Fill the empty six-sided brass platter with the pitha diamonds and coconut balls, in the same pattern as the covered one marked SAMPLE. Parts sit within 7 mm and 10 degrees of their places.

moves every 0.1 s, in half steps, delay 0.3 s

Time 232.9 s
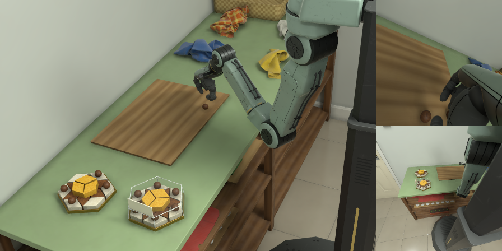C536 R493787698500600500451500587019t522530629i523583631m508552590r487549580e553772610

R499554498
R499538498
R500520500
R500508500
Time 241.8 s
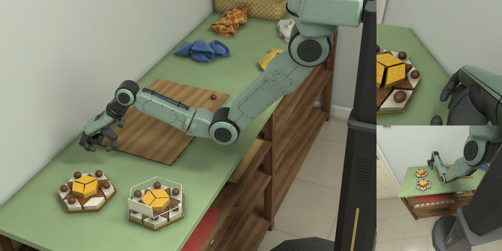C536 R398786618499600500400499508019t523530629i523583630m508552590r487549580e508755600

R577502572499504498500
R578502574
R576502573501502497500
R575502571
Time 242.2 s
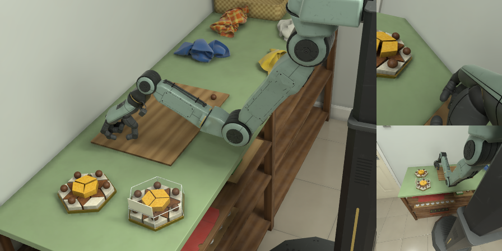C536 R417786636499600500401499511019t523530629i523583630m508552590r487549580e519761605

R576500570499504498500
R577502572
R576500573499502498500
R576502570501502497500
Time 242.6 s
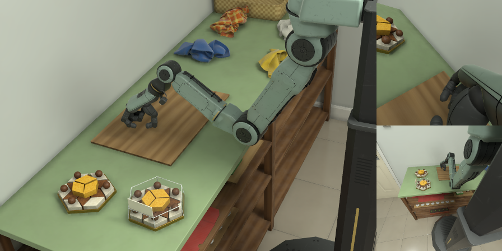C536 R431786650499600500401499513019t523530629i523583630m508552590r487549580e529765609

R576500570501504497500
R574500569
R575500571
R575500571500504500500
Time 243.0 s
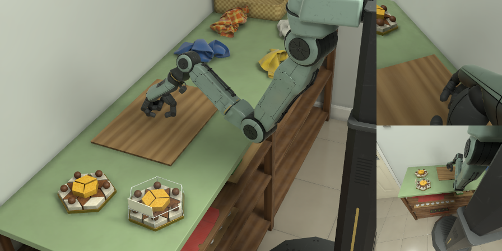C536 R449786666499600500401499515019t523530629i523583630m508552590r487549580e537767614

R575500571
R576500568501502497500
R576500570501502497500
R576502570499504498500
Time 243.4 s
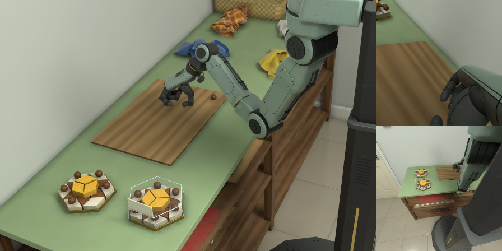C536 R468786683499600500402499518019t523530629i523583630m508552590r487549580e543767619

R576502570
R574500569502502499500
R567504561502502499500
R555506552502504499500
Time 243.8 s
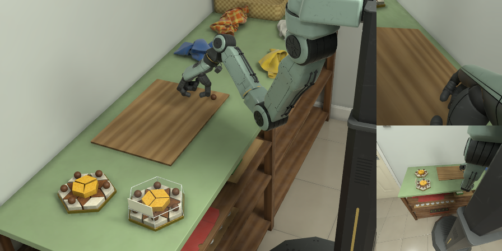C536 R485787699500600499402500519019t523530629i523583630m508552590r487549580e549765627

R542506541
R528504526
R514502513
hold
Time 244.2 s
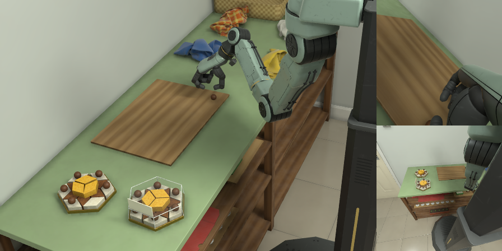C536 R499788712499600500402500521019t523530629i523583630m508552590r487549580e553762634

hold
hold
hold
R497520499
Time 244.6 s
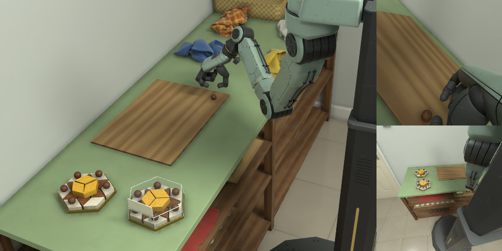C536 R502788715500600500402500522019t523530629i523583630m508552590r487549580e555761636

R496542497500502500500
R496552497
R499550498
R500538500500500500500
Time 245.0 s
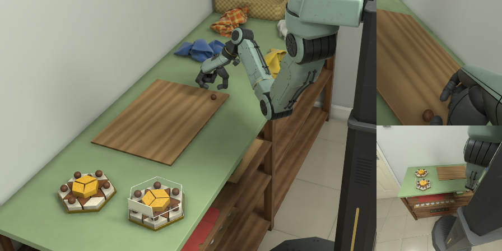C536 R501790715500600500402500521019t523530629i523583630m508552590r487549580e555761635

R500522500
R500508500
hold
hold
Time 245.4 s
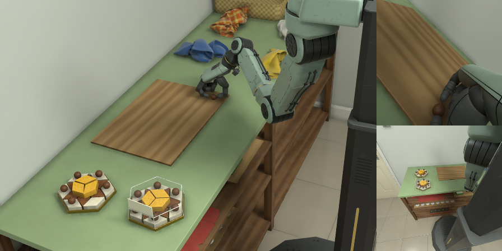C536 R501800714500600500402500522019t523530629i523583630m508552590r487549580e555763633

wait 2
R501500502
R504500503t499502500i500498500
R504500503t499505500i500495500
hold
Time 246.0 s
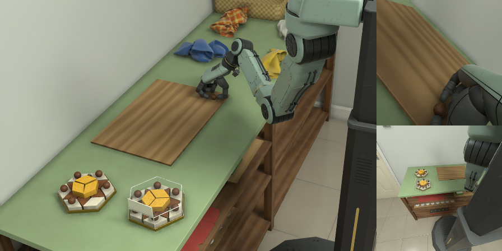C536 R501801714500600500403500522019t523530629i523583630m508552590r487549580e555763632

Ri500495500
Ri500495500
Rt500501500i500495500
Rt500498500i500499500
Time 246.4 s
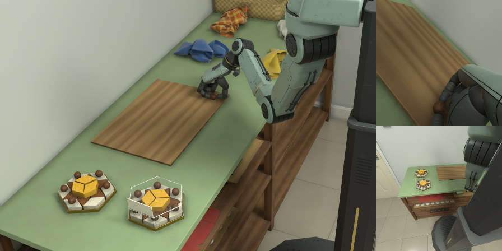C536 R501801715500600500403500522012t522534629i523578630m508552590r487549580e556763633

Rt501501499i500499499m500500497r500500498
Rm500499496r500500496
R500494500t501504499i501497499m500500496
R500484500m500500496r500500496
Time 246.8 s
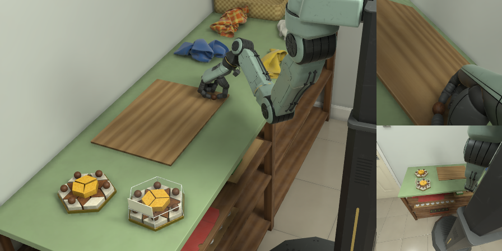C536 R501801715500600500403500522011t522533629i524575631m508552589r487549580e556763633

R500470500m500500497r500500497
R498462496i500497499m500500497r500501497
R489456483500498500500t500502499m500501497
R475452466500494500500r500501498
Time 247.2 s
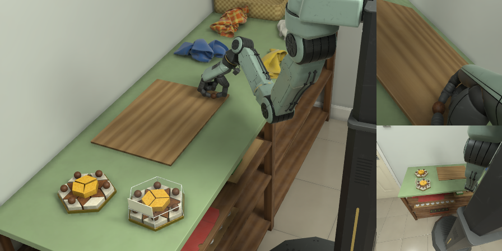C536 R501799715500600500403500522009t523535628i524575631m508552584r487549574e556763633

R459458445498490501500
R447470427497488499500
R442482418499488498500
R439492417500488500500
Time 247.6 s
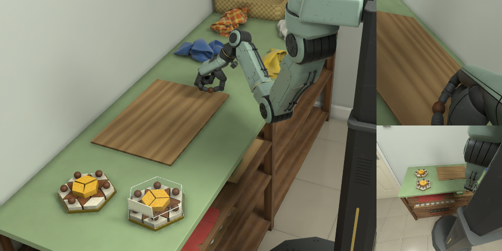C536 R499790711500600501402500520009t523536628i524575631m508553581r487550572e554763633

R438498415498488501500
R438498415498488501500
R438500415498488501500
R438502415498488501500
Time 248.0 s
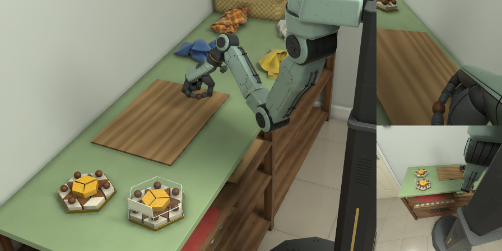C536 R484785691500600501401500510009t523536628i524575631m508553580r487550571e550766625

R438500415498488501500
R437498413498486501500
R437500413498486501500
R439500417498488501500
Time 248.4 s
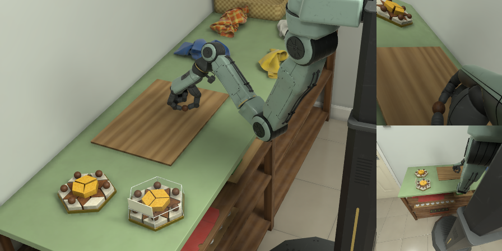C536 R471786672500600500400500501009t523536628i524575631m508553580r487550571e546768617

R441500416499488503500
R440500414499488503500
R438500415500488500500
R438498415500488500500
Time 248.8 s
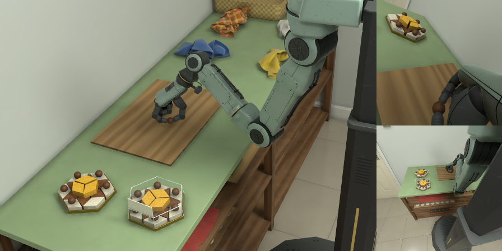C536 R457785653500600500400500491009t523536628i524575631m508553580r487550571e542769610

R438498415498488501500
R441500416498488501500
R441500416499488503500
R438498415499488503500t499501500i501496498
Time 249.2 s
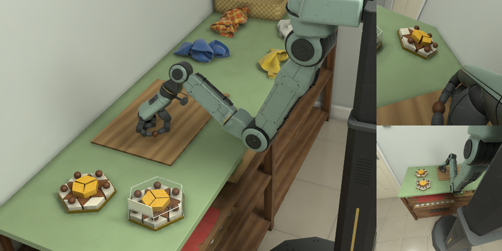C536 R443785634501600500402501482009t523536628i524575631m508553580r487550571e537769605

R438498415498488501500
R440500414498488501500
R439500417499488503500
R439500417499490503500
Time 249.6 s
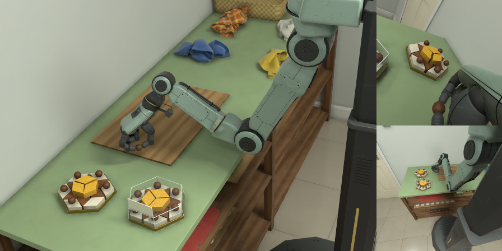C536 R429785615501600500404501473009t522535629i524575631m508553580r487550571e529767600

R438498415499490503500
R438500415501488502500
R439502417501488502500
R440502419498488501500
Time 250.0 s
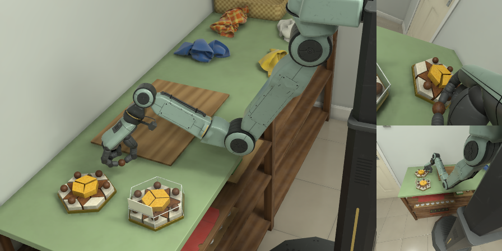C536 R416785595501600500407501465010t522535629i524575630m508553580r487550571e520763595

R446506425498488501500
R454508436499488503500
R466510455499490503500
R478508471499494503500
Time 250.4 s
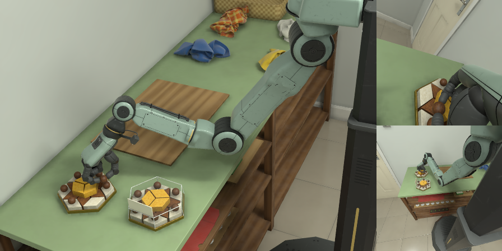C536 R404786579501600500410501457010t522535629i524575630m508553580r487550571e509757589

R489506488
hold
R501500502
hold
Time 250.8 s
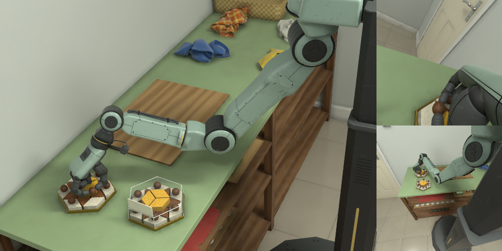C536 R396788568501600501413501450010t522535629i524575630m508553580r487550571e503752585

hold
R501500502
R500500504
hold
R501500502
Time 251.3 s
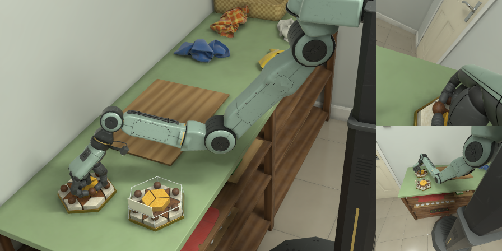C536 R395788567500600500413500450010t522535629i524575630m508553580r487550571e503752585

hold
hold
hold
R497518499
R494536501500498500500
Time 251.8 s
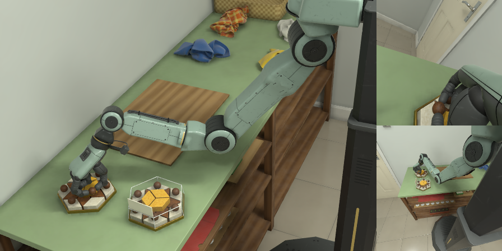C536 R396788568500600500413500450010t522535629i524575630m508553580r487550571e503752585

R496538500
R498528501
R502520499
R500512500
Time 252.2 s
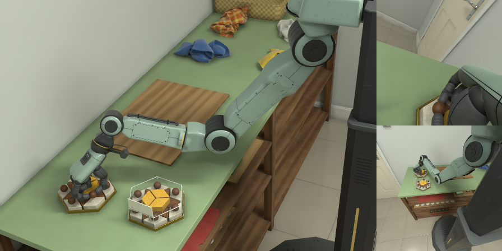C536 R395792568500600500414500450010t522535629i524575630m508553580r487550571e503752585

hold
hold
R501500497
hold
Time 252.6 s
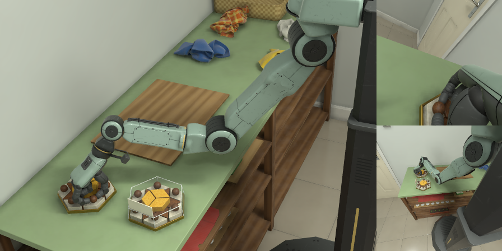C536 R395797568500600500414500449010t522535629i524575630m508553580r487550571e503752585

R500500500
hold
hold
hold
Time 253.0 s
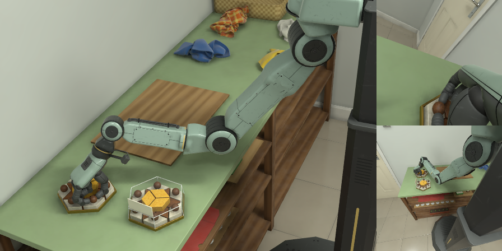C536 R395797567500600500414500449010t522535629i524575630m508553580r487550571e503752585

R498500501
R499500503i500497499
Rt501502498
hold
Rt500501499i500498499
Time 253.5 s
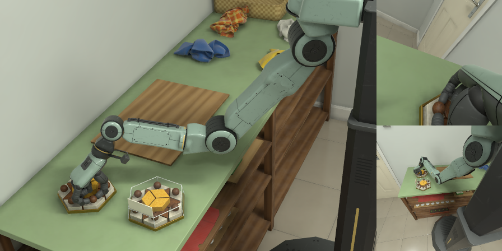C536 R395797568500600500414500449010t522535629i524575630m508553580r487550571e503752585

Rt499500501i500499500
Rt499499501i500500499
Rt499498500i500501499
Rt500498500i500501500
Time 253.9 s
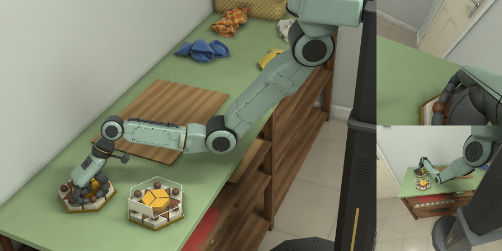C536 R395797568500600500414500449009t523536628i524575631m508553580r487550571e503752585

Rt500498500i500501500
Rt500495500i499505500
Rt500496500i499506500m500499504r500499504
Rt500498500m500499506r500499506
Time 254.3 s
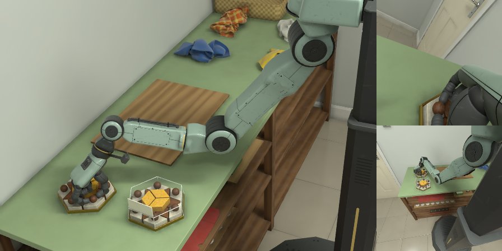C536 R395797568500600500414500449012t522533629i523577630m508553580r487550571e503752585

Rm500500507r500499506
R500496500r500499504
R499490498m500500503
R499478498r500500501
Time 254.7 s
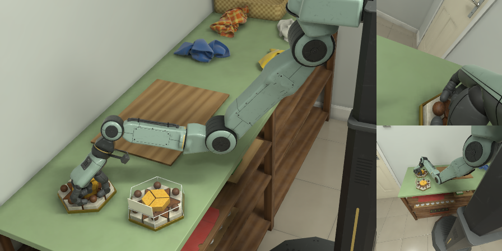C536 R395797568500600500414500449019t522529629i523582630m508552585r487549576e503752585

R501468502r500500501
R502462512
R505462529
R508454544
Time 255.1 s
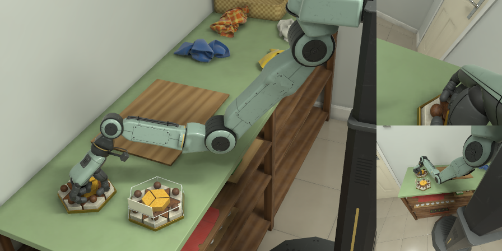C536 R395794568500600500414500449019t522529629i523583630m508552589r487548579e503752585

R510444556
R510436561
R511434558
R509432559
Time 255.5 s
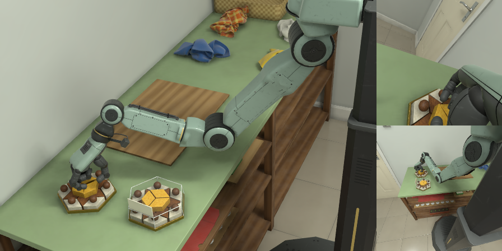C536 R396786573500600500414500450019t522529629i523583630m508552589r487548580e502751588

R507434560499500498500
R509440559
R511452558
R508468553
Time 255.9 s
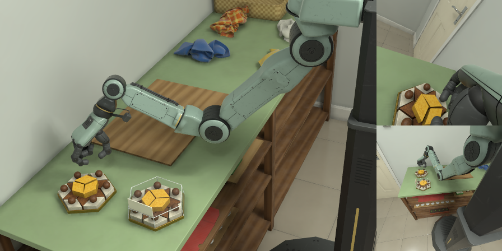C536 R398770588499600500414499450019t522529629i523583630m508552589r487548580e500748594

R506484540
R503494523
hold
hold
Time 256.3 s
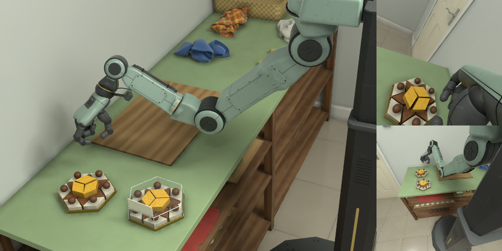C536 R400760600500600500414500450019t522529629i523583630m508552589r487548580e497744601

hold
hold
hold
R501500497
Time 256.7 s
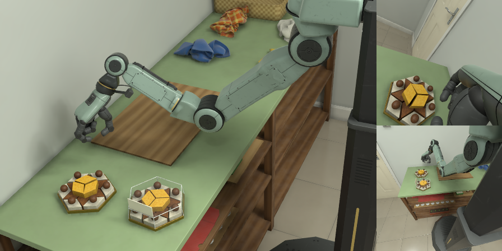C536 R400760602500600500414500450019t522529629i523583630m508552589r487548580e497744603

hold
hold
hold
hold
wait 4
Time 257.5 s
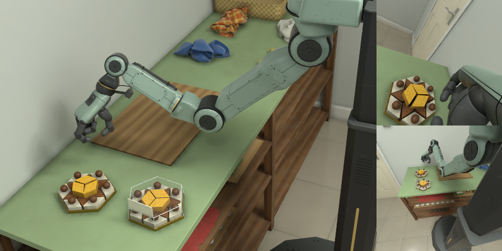C536 R400760602500600500414500450019t522529629i523583630m508552589r487548580e497744603

hold
R499498498
hold
hold
R501500502
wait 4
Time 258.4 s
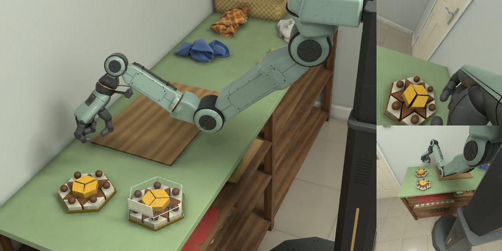C536 R400760602500600500414500450019t522529629i523583630m508552589r487548580e497744603

done
